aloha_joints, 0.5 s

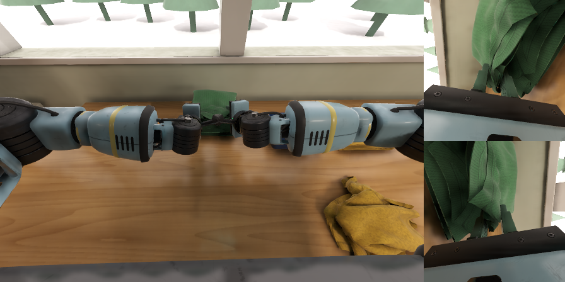R joints 123 32 -106 109 15 -63 5, 651 -78 78, 89 19 -42, 41 9 91, 24. L joints 122 22 -104 107 16 -78 10, 642 46 79, 91 -5 -40, -40 2 -92, 24. Torso joints 321. Base. Head -1 50. Camera 219 -2 417, 65 -2 -76, -2 -100 0
[2.121, 0.385, -1.821, 1.860, 0.284, -1.356, 0.176, 0.21, 2.150, 0.551, -1.851, 1.910, 0.264, -1.095, 0.083, 0.22, 0.321, 0.000, 0.000, 0.000, -0.024, 0.866]

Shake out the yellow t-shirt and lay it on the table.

[2.133, 0.408, -1.835, 2.012, 0.279, -1.476, 0.215, 0.23, 2.152, 0.603, -1.856, 2.087, 0.236, -1.219, 0.116, 0.22, 0.321, 0.000, 0.000, 0.000, -0.024, 0.866]
